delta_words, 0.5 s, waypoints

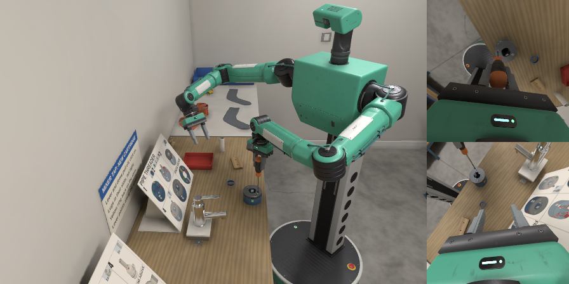R -87 775 1339, 36 82 -46, -78 0 -62, 60. L 174 833 1187, 0 100 -1, -71 1 70, 29. Base. Camera 1899, -2 51 86, 100 4 0

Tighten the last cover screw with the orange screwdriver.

R left 1 down 1 tipaway 0 L right 1 down 7 near 2 tipaway 1 cw 66 close 29 B500500500
